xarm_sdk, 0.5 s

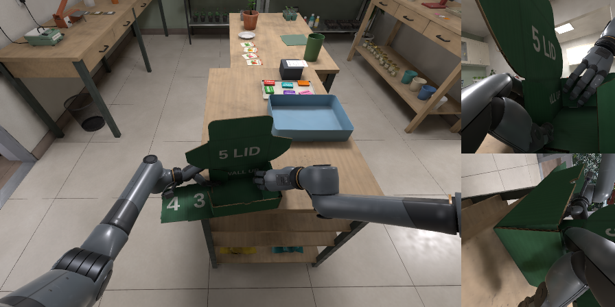R 548 -148 817, 66 -6 -75, -5 99 -12, 75, tips 17 5 125, 28 97 125, 6 97 125, -17 93 121. L 570 41 798, -7 -81 -58, -60 50 -62, 26, tips 25 -34 120, 26 -77 125, 6 -76 125, -15 -70 121. Base. Head 0 49. Camera 125 0 1439, 66 0 -75, 0 -100 0
right.set_servo_cartesian([547.9, -148.1, 816.7, -170.6, 40.3, -171.3])
right.set_gripper_position(663)
right.move_thumb(16.6, 5.2, 124.7)
right.move_index(28.1, 96.5, 125.5)
right.move_middle(5.6, 96.7, 124.6)
right.move_ring(-16.8, 93.4, 120.9)
left.set_servo_cartesian([570.5, 40.5, 798.0, -133.2, -31.6, -158.6])
left.set_gripper_position(234)
left.move_thumb(25.5, -33.7, 120.2)
left.move_index(26.3, -77.2, 124.7)
left.move_middle(5.6, -76.1, 124.5)
left.move_ring(-14.7, -70.2, 120.9)
base.move(0.0, 0.0, 0.0)
head.move(0.0, 48.7)

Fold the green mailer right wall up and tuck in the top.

right.set_servo_cartesian([549.9, -142.3, 807.4, -174.3, 36.8, -171.3])
right.set_gripper_position(635)
right.move_thumb(16.6, 5.9, 124.8)
right.move_index(28.1, 95.0, 125.6)
right.move_middle(5.6, 95.2, 124.6)
right.move_ring(-16.8, 92.7, 120.9)
left.set_servo_cartesian([568.4, 39.5, 786.4, -133.5, -31.3, -158.6])
left.set_gripper_position(383)
left.move_thumb(17.1, -15.5, 123.5)
left.move_index(26.3, -74.0, 125.1)
left.move_middle(5.6, -75.9, 124.5)
left.move_ring(-14.6, -70.5, 121.0)
